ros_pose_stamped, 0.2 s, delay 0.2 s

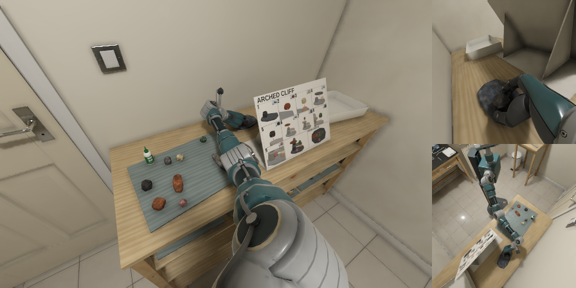R 407 -788 37, 15 -73 -67, -98 -19 -1, 37, tips 16 18 124, 24 69 126, 7 72 125, -10 42 56, -22 41 51. Base. Head -57 41. Camera 98 -78 535, 41 -63 -66, -84 -54 0
pose: {position: {x: 0.4072, y: -0.7879, z: 0.0369}, orientation: {x: 0.705, y: -0.582, z: 0.315, w: 0.255}}
gripper: {position: 0.0367}
thumb: {thumb_x: 0.0155, thumb_y: 0.0184, thumb_z: 0.1243}
index: {index_x: 0.0237, index_y: 0.0686, index_z: 0.1255}
middle: {middle_x: 0.0066, middle_y: 0.0717, middle_z: 0.1255}
ring: {ring_x: -0.0103, ring_y: 0.0419, ring_z: 0.0561}
little: {little_x: -0.0218, little_y: 0.0414, little_z: 0.0510}
base: {forward: 0.0000, left: 0.0000, turn_left: 0.000}
head: {pan: -1.000, tilt: 0.720}

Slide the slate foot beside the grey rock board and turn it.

pose: {position: {x: 0.4331, y: -0.7490, z: 0.0366}, orientation: {x: 0.688, y: -0.602, z: 0.306, w: 0.266}}
gripper: {position: 0.0220}
thumb: {thumb_x: 0.0178, thumb_y: 0.0546, thumb_z: 0.1124}
index: {index_x: 0.0213, index_y: 0.0495, index_z: 0.1193}
middle: {middle_x: 0.0057, middle_y: 0.0524, middle_z: 0.1182}
ring: {ring_x: -0.0102, ring_y: 0.0434, ring_z: 0.0554}
little: {little_x: -0.0213, little_y: 0.0414, little_z: 0.0509}
base: {forward: 0.0001, left: -0.0002, turn_left: 0.000}
head: {pan: -0.998, tilt: 0.720}
